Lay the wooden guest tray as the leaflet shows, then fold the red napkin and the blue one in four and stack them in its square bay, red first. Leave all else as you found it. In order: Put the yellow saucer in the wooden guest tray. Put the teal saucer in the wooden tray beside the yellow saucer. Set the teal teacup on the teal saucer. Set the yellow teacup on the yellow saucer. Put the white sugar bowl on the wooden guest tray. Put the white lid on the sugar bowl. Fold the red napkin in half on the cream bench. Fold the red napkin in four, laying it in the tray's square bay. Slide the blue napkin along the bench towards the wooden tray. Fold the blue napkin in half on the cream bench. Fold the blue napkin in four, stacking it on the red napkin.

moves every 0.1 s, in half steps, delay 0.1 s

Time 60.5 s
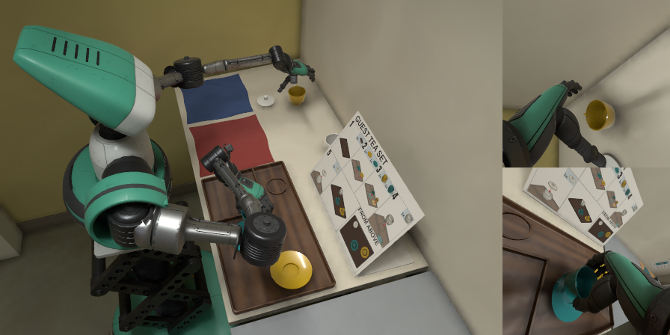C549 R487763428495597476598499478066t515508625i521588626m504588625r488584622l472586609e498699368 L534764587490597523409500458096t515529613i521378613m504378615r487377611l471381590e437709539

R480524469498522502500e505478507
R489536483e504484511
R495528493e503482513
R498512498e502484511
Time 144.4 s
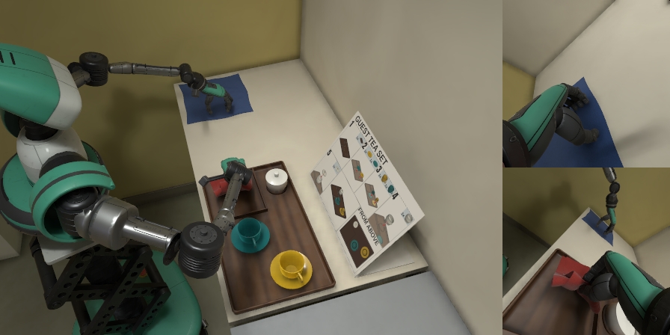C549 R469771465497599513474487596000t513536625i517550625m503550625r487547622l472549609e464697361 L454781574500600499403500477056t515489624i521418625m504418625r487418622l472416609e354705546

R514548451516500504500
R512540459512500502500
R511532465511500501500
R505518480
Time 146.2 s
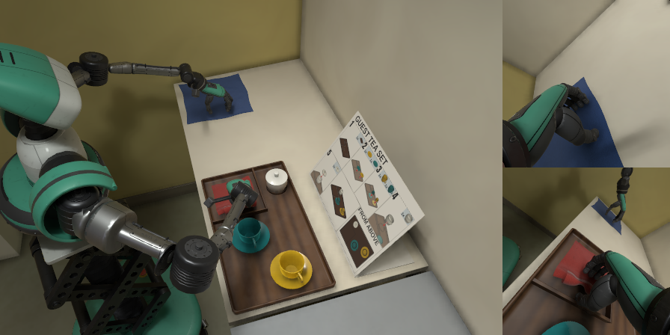C549 R473780451500600501474499597044t515518624i521577625m504576625r488577622l473579609e461698353 L454781574500600499403500477056t515489624i521418625m504418625r487418622l472416609e354705546

R504496481478500494500
R503492486
R503466490508500502500
R501446494519502504500
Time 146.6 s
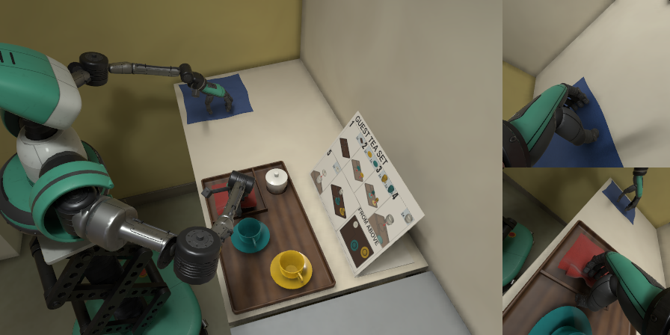C549 R474778447504599484475516595045t515517624i521577625m504577625r488577622l473580609e462695356 L454781574500600499403500477056t515489624i521418625m504418625r487418622l472416609e354705546

R500452496517508503500
R499474497508516502500
R501488498503524502500e494486485
R504490500502532501500
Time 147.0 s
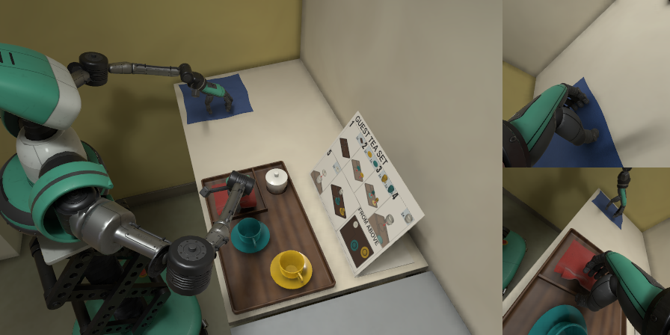C549 R474770446502600494480507598045t515517624i521577625m504577625r488577622l473580609e459694349 L454781574500600500403500477056t515489624i521418625m504418625r487418622l472416609e354705546

R505492498503536499500
R506492497501538498500
R508496493501538498500
R510496494503538499500
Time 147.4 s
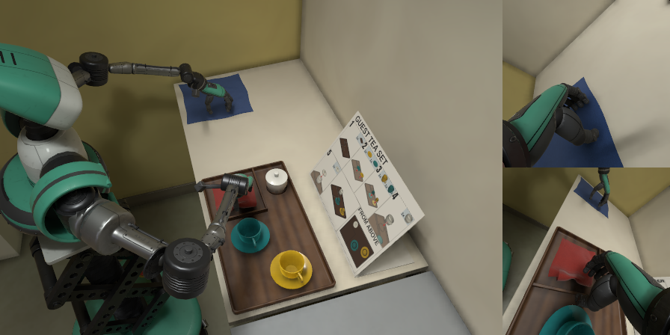C549 R475768446501600495503505600045t515517624i521577625m504577625r488577622l473580609e458692346 L454781574500600499403500477056t515489624i521418625m504418625r487418622l472416609e354705546

R512500495502538501500
R515502494502538501500
R516504493503538499500
R514502492501538498500
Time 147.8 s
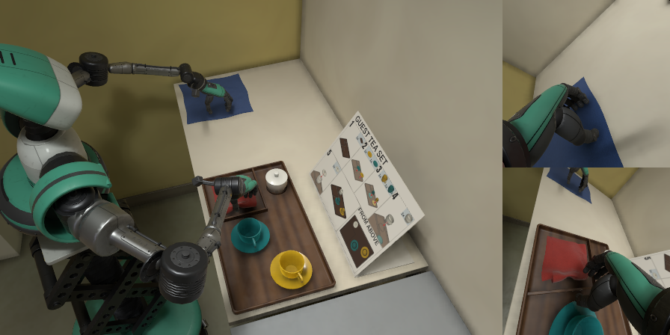C549 R478768445500600496529504596045t515517624i521577625m504577625r488577622l473580609e457692344 L454781574500600499403500477056t515489624i521418625m504418625r487418622l472416609e354705546

R514502492501538498500
R513502493502538501500
R515502494503538499500
R513502493503538499500
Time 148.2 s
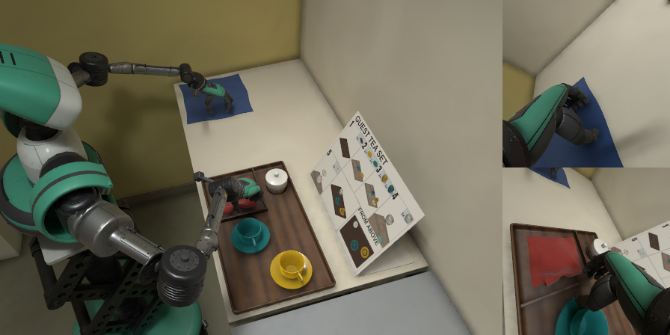C549 R481768443499600497556503583045t515517624i521577625m504577625r488577622l473580609e456694343 L454781574500600499403500477056t515489624i521418625m504418625r487418622l472416609e354705546

R513504493501538498500
R514504492500538500500e507498508
R513504493502538501500
R516500493503538499500
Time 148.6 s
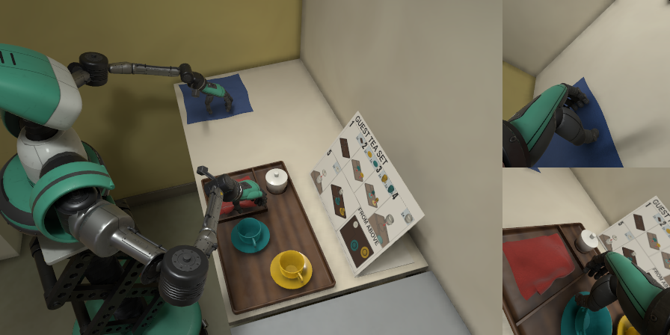C549 R484769442499600498576502565045t515517624i521577625m504577625r488577622l473580609e457694345 L454781574500600500403500477056t515489624i521418625m504418625r487418622l472416609e354705546

R513502493501538498500
R513502493501536498500
R513504493500536500500
R513502493500534500500
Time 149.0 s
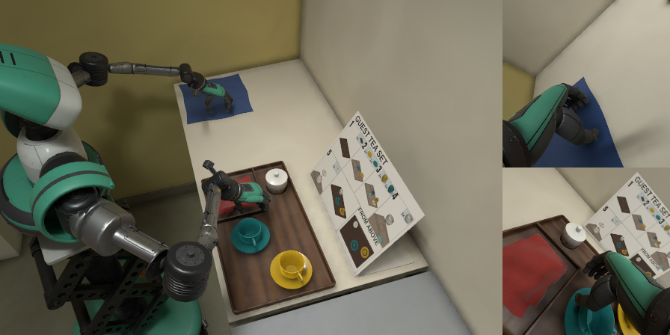C549 R487770440500600500590500543045t515517624i521577625m504577625r488577622l473580609e459696348 L454781574500600500403500477056t515489624i521418625m504418625r487418622l472416609e354705546

R510502494500528500500
R508500498503518499500
R503500499501510498500
R501500498500504500500
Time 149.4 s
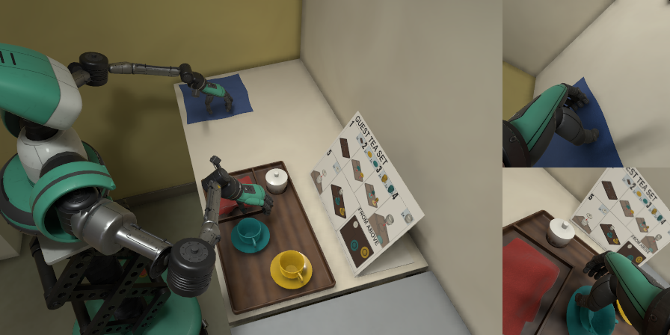C549 R489770440500600501596500527045t515517624i521577625m504577625r488577622l473580609e460697350 L454781574500600499403500477056t515489624i521418625m504418625r487418622l472416609e354705546

hold
hold
hold
L499504502
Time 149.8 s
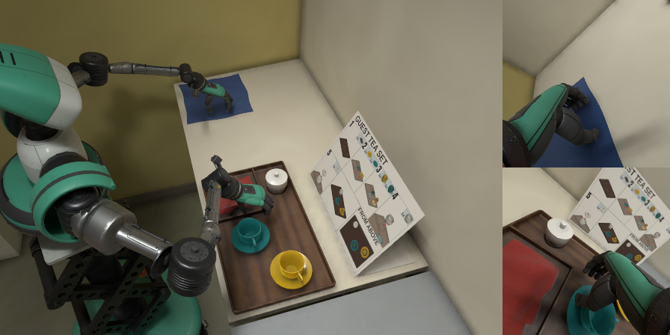C549 R489770440500600500597500526045t515517624i521577625m504577625r488577622l473580609e460697350 L454781574500600499403500477056t515489624i521418625m504418625r487418622l472416609e354705546

L500512504
L499520506
L501520503
L499514502
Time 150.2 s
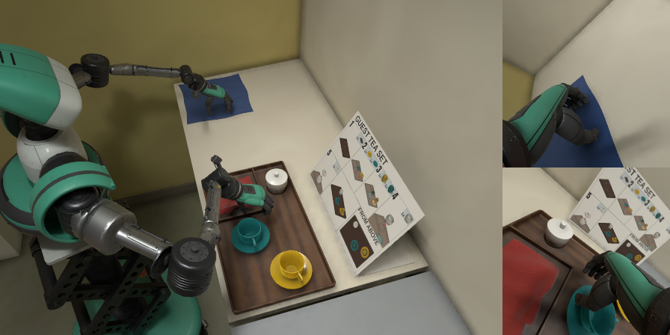C549 R489770440500600500597500526045t515517624i521577625m504577625r488577622l473580609e460697350 L454784575500600499403500477056t515489624i521418625m504418625r487418622l472416609e355707545

L500508500
L497506501
hold
Li499500500
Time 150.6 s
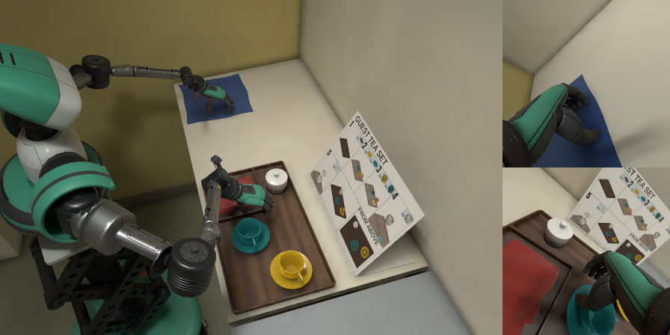C549 R489770439500600501597500526045t515517624i521577625m504577625r488577622l473580609e460697350 L454785575501600500403501477056t515489624i521418625m504418625r487418622l472416609e355708545

L498506499
hold
Lt500499500
hold
L499506497
L504506477m500500501
L510506453501498503500
L519506426t500499501i501500500m500500501
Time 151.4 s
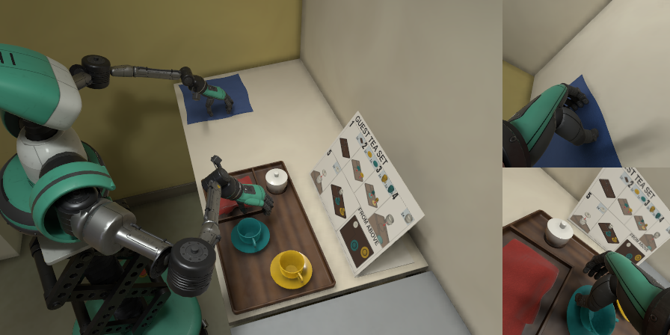C549 R489770439500600500597500526045t515517624i521577625m504577625r488577622l473580609e460697350 L454785574501600500403501477055t515488624i520418625m504418625r487418622l472416609e355707545

L523506410
L527506400
L528506398t501500500
L528506398499498502500
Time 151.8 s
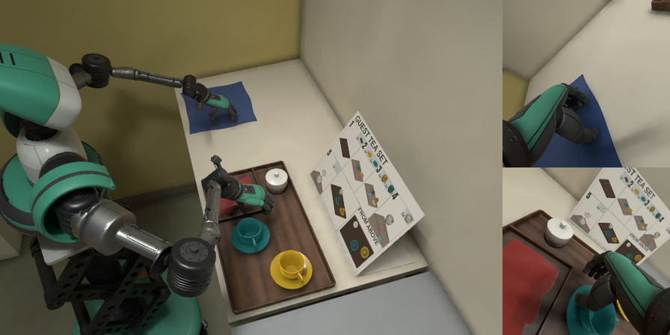C549 R489770439500600500597500526045t515517624i521577625m504577625r488577622l473580609e460697350 L459784555500600500403500476054t514488625i521418625m504419625r487418622l472416609e357707545

L526506397
L525506399
L528506398t501501499m501499500
L527506400499498502500m501498500
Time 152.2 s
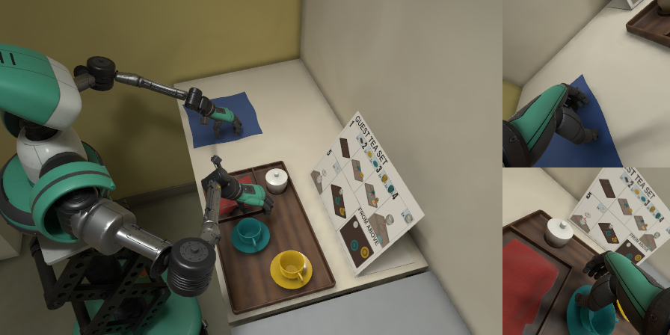C549 R489770439500600500597500526045t515517624i521577625m504577625r488577622l473580609e460697350 L465784536500600500403500475054t515488625i521418625m504419625r487418622l472416609e362710542

L528506398
L525506399
L525504404
L520504420
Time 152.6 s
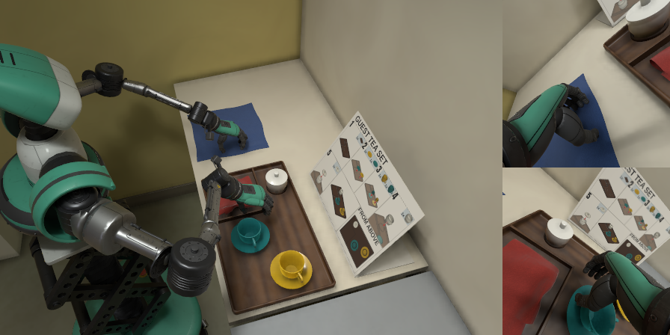C549 R489770439500600500597500526045t515517624i521577625m504577625r488577622l473580609e460697350 L470785516500600500403500474056t515489624i521418625m504417625r487418622l472416609e369713537

L517506438t500499501m500500501
L508506465
hold
L498506496
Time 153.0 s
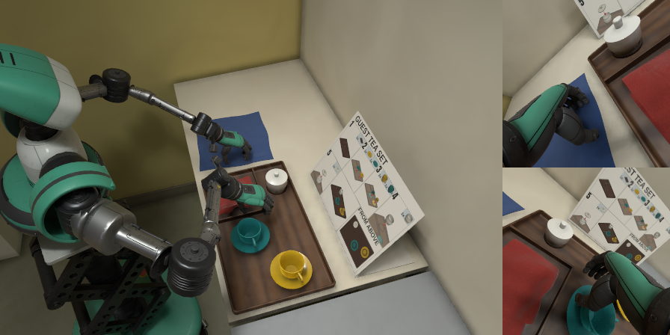C549 R489770439500600501597500526045t515517624i521577625m504577625r488577622l473580609e460697350 L473784506500600500403500474055t515488625i521418625m504418625r487418622l472416609e373715534

hold
Li499500501
R498494508 L499500497t500496499i500505500m500505500r500505500l500505500
R493486524 L499488497
R487486552503500499500 L496484511t500493499m500502499r500506500l500506500
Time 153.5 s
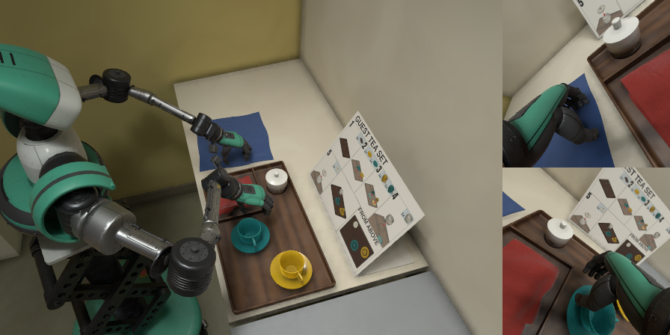C549 R489770440500600500597500526045t515517624i521577625m504577625r488577622l473580609e460697350 L473784506500600500403500474053t516487625i521419626m504419626r487419622l472417609e373715534

R480496580504500500500e527508570 L490486534498498499500t500486498i500507499m500504499r500505500l500505500
R474508603504500500500e530514593 L483494559t499499500i500501500m500501500r500502500l500501500
R472512611504500500500e526518604 L474496582496500500500t499504501r500498500l500498500e458482529
R471512612504500500500e516522606 L472496599494500499500e452478532
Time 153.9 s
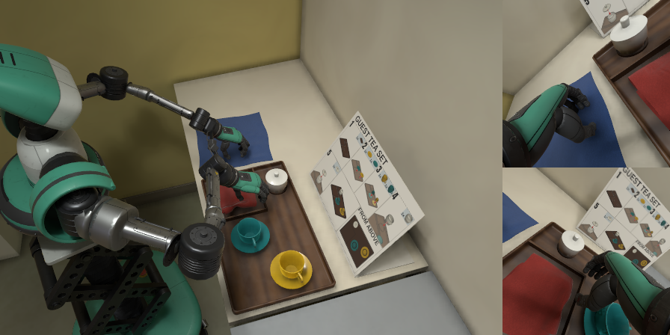C549 R485769457500600503597499526045t515517624i521577625m504577625r488577622l473580609e466699368 L470782514500600499404500474039t515478623i521425625m504423625r487425622l472423609e368713538

R472510611504500500500e507522605 L469498604493500496500e449480529
R470512610504500500500e500522606 L467498603493500496500i500499500
R470514610505500498500e492520603 L468498606495500497500
R470514610505500498500e484522601 L469498604495500497500
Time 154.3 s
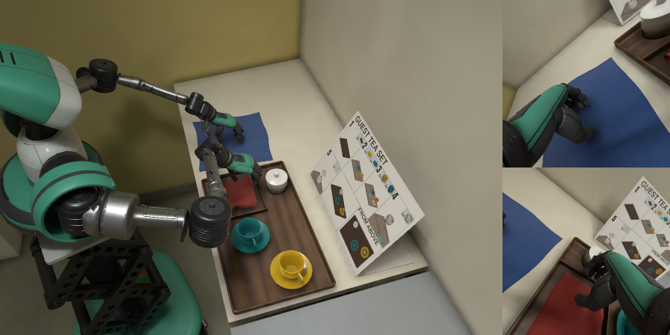C549 R480772477500600505597499526045t515517624i521577625m504577625r488577622l473580609e467703384 L465782532502600495403500474045t514483624i521424625m504423625r487423622l472421609e360710543

R472512611505500498500e475520601 L471496601495500497500
R472516606504500500500e469518600 L475496585495498497500
R472518602505500498500 L480496564
R478528579505500498500 L487500539498500499500
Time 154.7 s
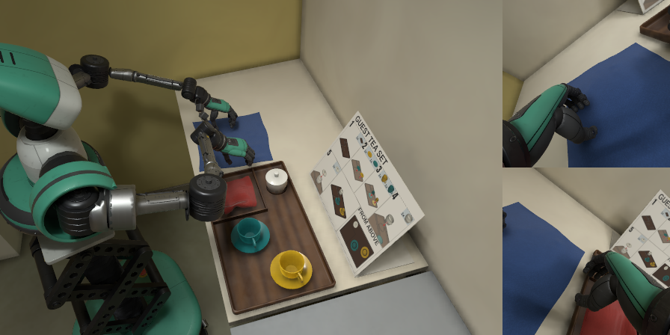C549 R474774499500600508597498526045t515517624i521577625m504577625r488577622l473580609e462706405 L460781551504600491404501473045t514483624i521423625m504423625r487423622l472421609e353707545

R488536546
R497534517 L498500503
R501520503503500499500
hold
